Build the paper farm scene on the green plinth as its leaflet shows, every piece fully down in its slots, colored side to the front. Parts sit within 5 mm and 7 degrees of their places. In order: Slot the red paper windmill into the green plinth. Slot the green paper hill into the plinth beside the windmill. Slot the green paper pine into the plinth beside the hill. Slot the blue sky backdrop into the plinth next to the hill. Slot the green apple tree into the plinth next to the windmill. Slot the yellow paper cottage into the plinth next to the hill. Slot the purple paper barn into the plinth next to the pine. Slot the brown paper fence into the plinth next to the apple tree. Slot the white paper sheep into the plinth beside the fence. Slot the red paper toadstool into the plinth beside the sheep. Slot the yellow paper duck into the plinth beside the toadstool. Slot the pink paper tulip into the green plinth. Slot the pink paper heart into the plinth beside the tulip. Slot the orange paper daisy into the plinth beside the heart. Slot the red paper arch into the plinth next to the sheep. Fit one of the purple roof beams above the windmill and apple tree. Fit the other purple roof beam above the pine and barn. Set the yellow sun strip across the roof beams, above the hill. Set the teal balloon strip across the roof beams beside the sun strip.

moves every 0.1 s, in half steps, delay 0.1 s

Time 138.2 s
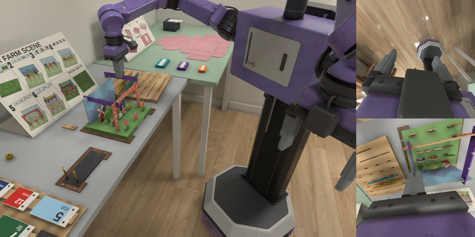C536 R441608468501600500466500406002e492544534 L555574320500600500445500584094e588501395

hold
hold
R501508498501498503500
R503516499
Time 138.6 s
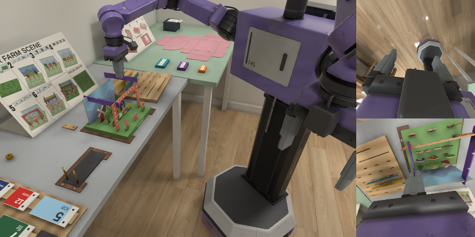C536 R441608468501600500466500406002e492544534 L555574320500600500445500584094e588501395

R503526499
R503530499
R500532500
R500532500
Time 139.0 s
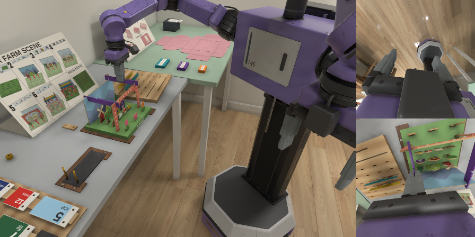C536 R442613468500600500467500406002e492546534 L555574320500600500445500584094e588501395

R500522500
hold
hold
hold
R500502500502500501514
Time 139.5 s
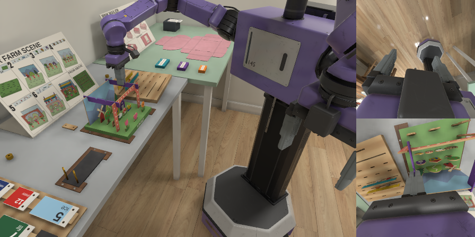C536 R442615468500600500467500406002e492546534 L555574320500600500445500584094e588501395

hold
hold
hold
R500490500
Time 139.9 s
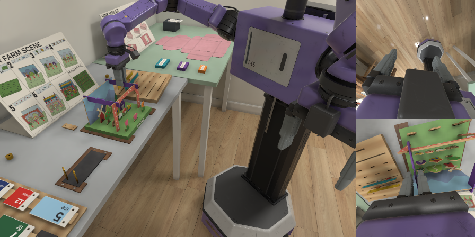C536 R442616468499600500467500406016e491546534 L555574320500600500445500584094e588501395

R500476500
R498458511500510500500
R497444531498528499500
R493454559498552499500
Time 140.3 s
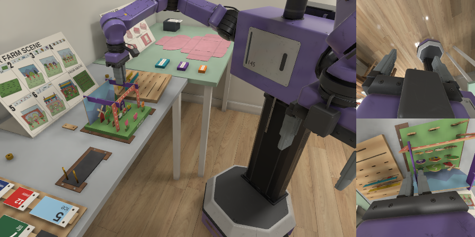C536 R441611469499600500465500407016e493545536 L555574320500600500445500584094e588501395

R489482584498572499500
R485516598501586498500
R485538603501592498500
R486550601501594498500
